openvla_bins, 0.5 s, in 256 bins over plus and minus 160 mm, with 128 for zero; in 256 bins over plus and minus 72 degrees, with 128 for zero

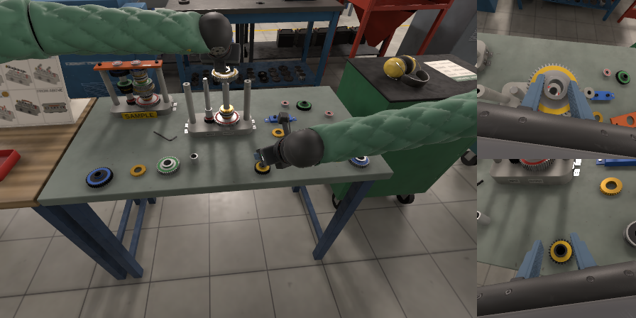R 81 -17 711, -30 3 95, 90 -31 30, 44. L -46 -300 754, 6 -2 100, 100 6 -5, 37. Base. Head -6 45. Camera 575, 0 -70 -72

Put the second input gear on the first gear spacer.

127 149 151 128 128 128 101 128 157 159 128 128 128 63 128 128 128 128 128
